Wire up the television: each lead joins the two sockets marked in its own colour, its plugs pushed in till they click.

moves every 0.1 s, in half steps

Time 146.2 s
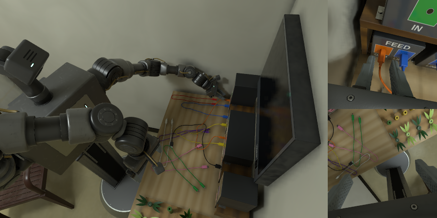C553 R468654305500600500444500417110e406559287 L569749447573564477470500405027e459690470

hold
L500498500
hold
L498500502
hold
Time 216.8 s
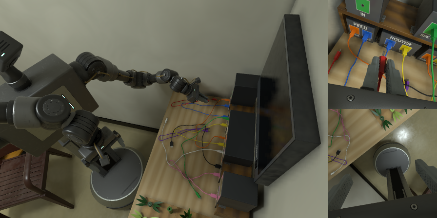C553 R432654313500600500433500425110e368559304 L537726421576564488485500401013e433708464

L464500379500508500500e503526448
L462500382500508500500e504524450
L461500378498508500500e507518453
L462500380500508500500e513510462
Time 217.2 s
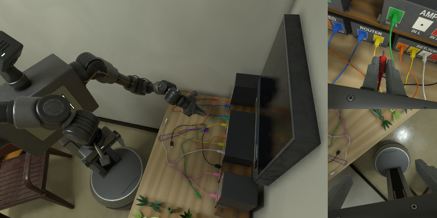C553 R432654314500600500433500425110e368559304 L531726401575564485480500402013e434713454

L462500380500508500500e524500473
L464500379500508500500
L464500381498508500500
L468508382498510500500
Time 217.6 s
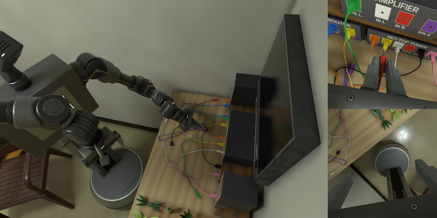C553 R432654313500600500433500425110e368559304 L524726378574564482476500403013e442711450

L477524382500508500500
L498550395500508500500e574464457
L519572413e548482443
L539592433e519504437
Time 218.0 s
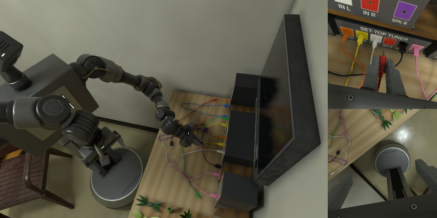C553 R432654313500600500433500425110e368559304 L523734357573564478472500404013e456704442

L551596450500502500500e511508437
L559590463e505510437
L560578467500502500500
L555560472
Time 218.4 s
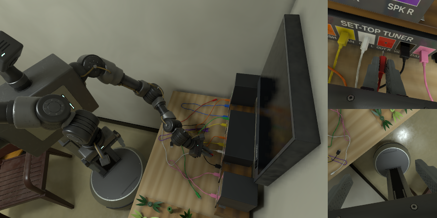C553 R433654314500600500433500425110e368559304 L534751349573564478471501404013e458705429

L546542478
L528522489
hold
L500502500
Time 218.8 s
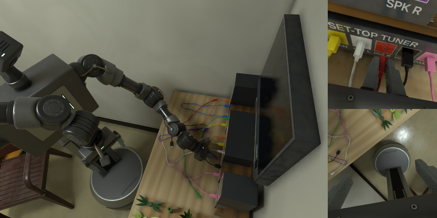C553 R433654313500600500433500425110e368559304 L541756346573564478471500404013e460705423

hold
hold
L509500496
L517500494
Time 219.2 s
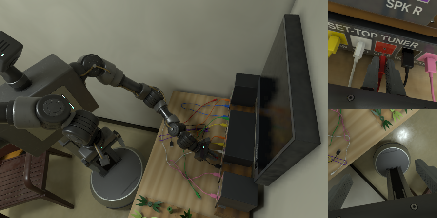C553 R432654313500600500433500425110e368559304 L542756346573564478471500404013e460705422

L523500492
L521500493
L517498496
hold
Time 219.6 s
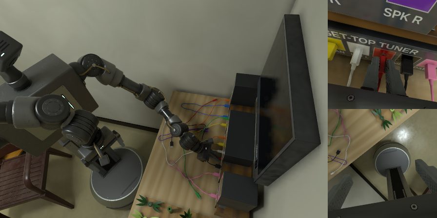C553 R432654314500600500433500425110e368559304 L544756345573565478470500404013e461704419

hold
L516500496
L523500494
L527498493
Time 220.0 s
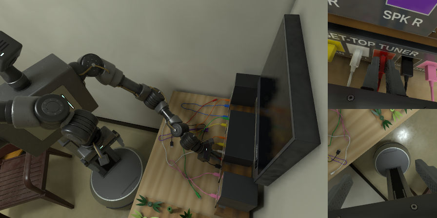C553 R432654314500600500433500425110e368559304 L545756345573565478470500404013e461703419

L529500493
hold
L523500494497500497500
L514500497
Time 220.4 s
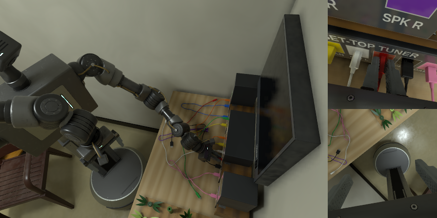C553 R431654314500600500433500425110e368559304 L546756345572566478470501405013e462703417

L506500499
L500500500
L496500501
hold
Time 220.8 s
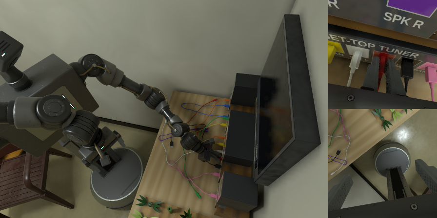C553 R433654313500600500433500425110e368559304 L546756345573565477470500405013e462703419

hold
hold
L496498501500500500521
hold
hold
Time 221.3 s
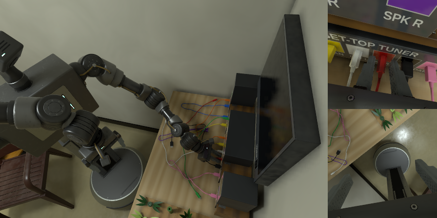C553 R433654313500600500433500425110e368559304 L545756345573565477470500405032e461703419

hold
L500500500
hold
L490492502
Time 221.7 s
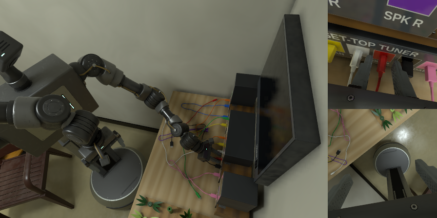C553 R432654314500600500433500425110e368559304 L545756345573564477470500405034e461703419

L471474509
L451454517e485508549
L435438520e484508560
L435436520
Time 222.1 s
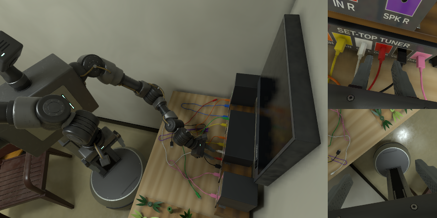C553 R432654314500600500433500425110e368559304 L535747348573564477470500405034e459704428

L447444517
L466462511
L483482504
hold
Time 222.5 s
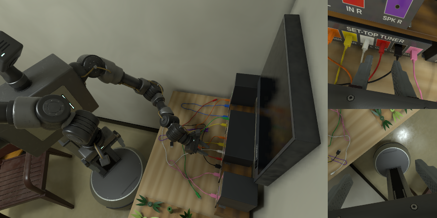C553 R432654313500600500433500425110e368559304 L529741350573564477470500405034e458704434

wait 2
L500500500500502500500
L496506501502506500500
L489514505502516500500e482510519
L477524508504528499500e469516533
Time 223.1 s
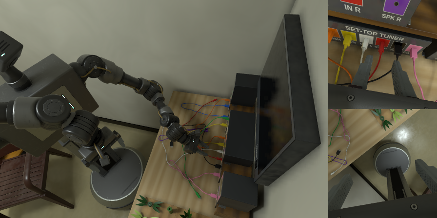C553 R433654313500600500433500425110e368559304 L529742350572565475466501406034e458705435

L463532516504540501500e456522548
L451538525506550499500e449520560
L435540537504558499500e440518573
L420538551502564500500e432512581
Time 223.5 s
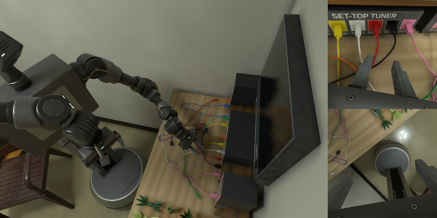C553 R433654313500600500433500425110e368559304 L519749355561565455438504421034e448709446

L407534565502566500500e429506586
L395528576500566500500e427498586
L387518584499562502500e430490583
L386506588497558503500e435482578
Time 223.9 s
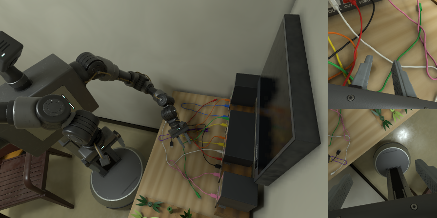C553 R433654314500600500433500425110e368559304 L500754369537565434411504454034e434709463

L390500589497550505500e441478570
L406494579497542505500e452478557
L425492564497532505500e466482544
L449492544497522503500e479486530
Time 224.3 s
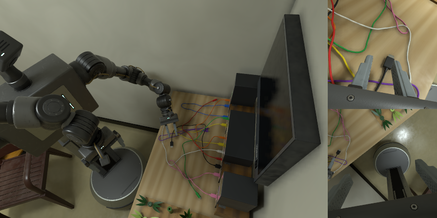C553 R432654314500600500433500425110e368559304 L481753384515565425402501482034e423705475

L472496521499512502500e491492515
hold
hold
hold
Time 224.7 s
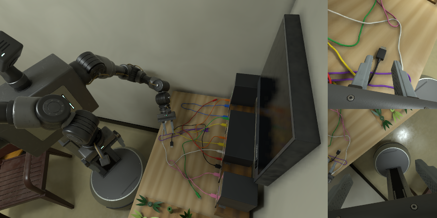C553 R432654313500600500433500425110e368559304 L478753387510564424401500487034e422704477

hold
L503510495500508500496
L505524486500516500500
L507536478500520500500
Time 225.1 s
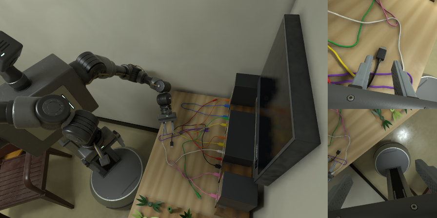C553 R432654314500600500433500425110e368559304 L478755386506564423400500492032e425704475

L507542471500522500500
L504540468500516500500
L502534467
L498530466
